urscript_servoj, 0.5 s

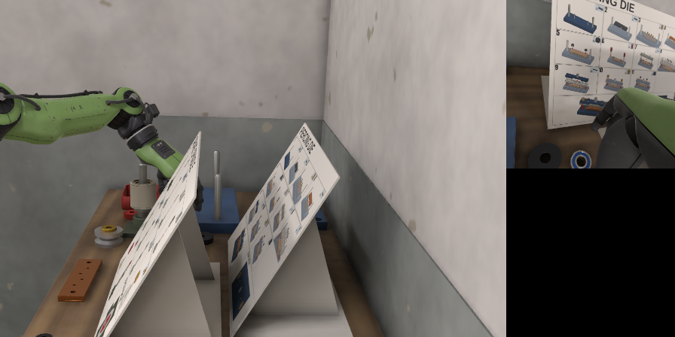R joints 2 37 88 -77 98, 458 -506 103, 26 0 -97, 0 -100 0, 44, tips 15 6 124, 15 87 125, 7 44 74, -10 40 66. Torso joints 885. Base. Camera -558 -1368 518, 80 54 -25, 57 -82 3
servoj([0.0398, 0.6543, 1.5274, -1.3522, 1.7066])
rq_move(137)
set_thumb([0.015, 0.006, 0.124])
set_index([0.015, 0.087, 0.125])
set_middle([0.007, 0.044, 0.074])
set_ring([-0.010, 0.040, 0.066])
set_torso([0.885])
set_base([0.000, 0.000, 0.0000])

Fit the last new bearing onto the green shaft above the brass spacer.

servoj([0.0424, 0.6267, 1.2772, -1.0315, 1.5823])
rq_move(138)
set_base([0.000, 0.000, -0.0005])
